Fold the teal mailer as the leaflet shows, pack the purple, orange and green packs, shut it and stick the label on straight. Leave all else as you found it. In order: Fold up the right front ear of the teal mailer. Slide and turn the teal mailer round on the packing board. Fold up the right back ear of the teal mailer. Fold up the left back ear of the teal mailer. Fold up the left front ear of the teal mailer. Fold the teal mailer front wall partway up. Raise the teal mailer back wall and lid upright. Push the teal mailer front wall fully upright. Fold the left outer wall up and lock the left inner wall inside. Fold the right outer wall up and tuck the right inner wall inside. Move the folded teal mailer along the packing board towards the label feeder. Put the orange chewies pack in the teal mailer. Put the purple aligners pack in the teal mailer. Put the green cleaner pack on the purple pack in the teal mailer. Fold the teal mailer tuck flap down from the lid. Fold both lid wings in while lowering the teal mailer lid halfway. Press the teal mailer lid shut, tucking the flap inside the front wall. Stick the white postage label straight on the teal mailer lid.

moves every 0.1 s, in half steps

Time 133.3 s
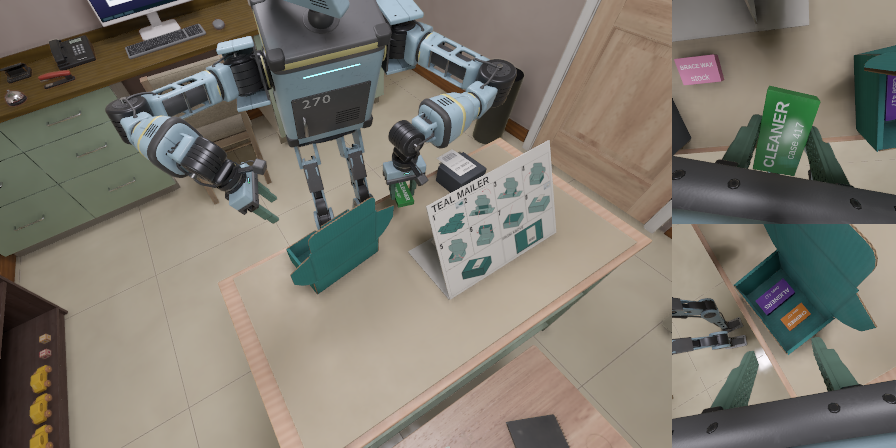C552 R447663386544589509519500402061e363618430 L532697422500600500402500481049e597637465

B495467526
B495465527
B495464528
B495463529
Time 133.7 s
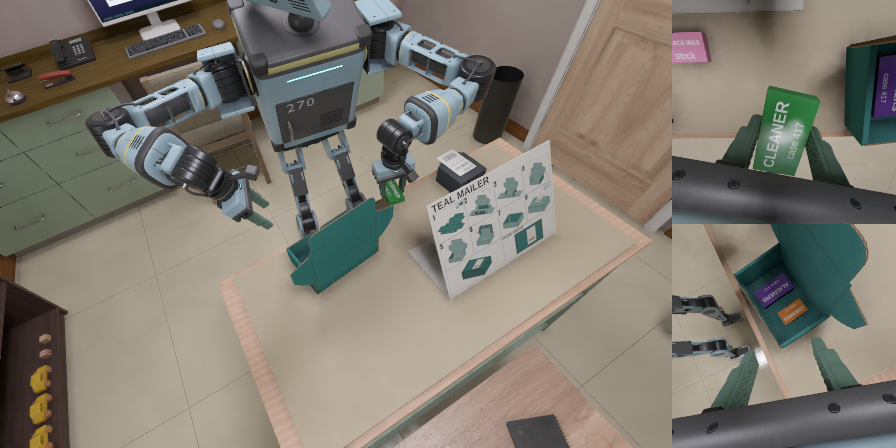C552 R443663381544589512528500404061e356618418 L525697425500600500404500473049e586637473

B495462530
B495462531
B494461531
B494461531
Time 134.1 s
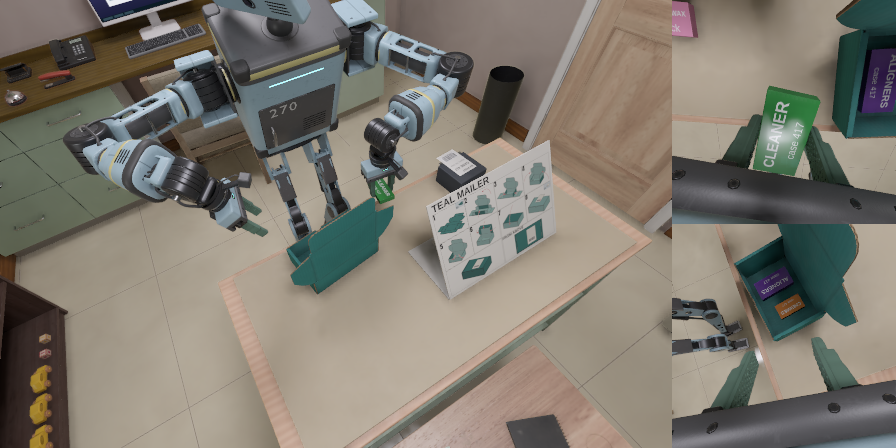C552 R439663376542589517537500407061e349618405 L517697427500600500407500464049e573637481

B495461530
B495462530
B495463530
B495464529
